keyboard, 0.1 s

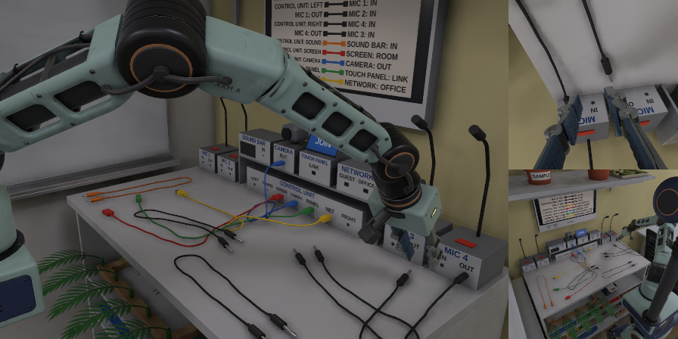R 305 408 732, 40 82 41, -73 2 69, 37. Base. Camera 1309, 0 32 95, 100 0 0

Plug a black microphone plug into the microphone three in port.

> a9 w3 q1
